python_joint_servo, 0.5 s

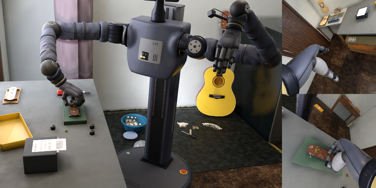R joints 95 49 -111 91 132 -71 -94, 468 -205 37, 0 0 -100, -53 85 -1, 2, tips 17 34 107, 18 56 108, 6 44 64, -10 43 57, -22 41 52. L joints 19 91 30 118 96 -100 29, 375 410 346, 0 0 -100, -100 0 0, 96, tips 15 12 123, 21 -106 124, 4 -106 125, -13 -107 122, -28 -104 102. Torso joints 590. Camera 1607 669 740, -83 -39 -40, -45 89 6
right.servo_j([1.658, 0.863, -1.937, 1.595, 2.297, -1.239, -1.637])
right.gripper.move(0.002)
right.move_thumb(0.017, 0.034, 0.107)
right.move_index(0.018, 0.056, 0.108)
right.move_middle(0.006, 0.044, 0.064)
right.move_ring(-0.010, 0.043, 0.057)
right.move_little(-0.022, 0.041, 0.052)
left.servo_j([0.328, 1.586, 0.520, 2.058, 1.680, -1.742, 0.503])
left.gripper.move(0.096)
left.move_thumb(0.015, 0.012, 0.123)
left.move_index(0.021, -0.106, 0.124)
left.move_middle(0.004, -0.106, 0.125)
left.move_ring(-0.013, -0.107, 0.122)
left.move_little(-0.028, -0.104, 0.102)
torso.move(0.590)

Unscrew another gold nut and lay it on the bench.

right.servo_j([1.672, 0.573, -1.964, 1.451, 2.131, -1.731, -2.426])
right.gripper.move(0.000)
right.move_thumb(0.020, 0.045, 0.101)
right.move_index(0.020, 0.047, 0.103)
right.move_middle(0.006, 0.045, 0.063)
right.move_ring(-0.010, 0.043, 0.056)
right.move_little(-0.022, 0.042, 0.051)
left.servo_j([0.327, 1.606, 0.520, 2.048, 1.694, -1.733, 0.501])
torso.move(0.586)
